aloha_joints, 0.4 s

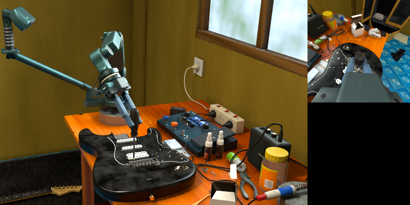R joints 22 38 57 36 57 -59, 459 -95 904, 63 28 -72, 41 -91 0, 23. Camera 1474 -485 1359, -86 38 -34, 40 92 3
[0.384, 0.661, 0.999, 0.637, 1.000, -1.023, 0.28]

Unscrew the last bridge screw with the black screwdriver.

[0.174, 0.455, 1.420, 0.211, 0.522, -0.293, 0.00]
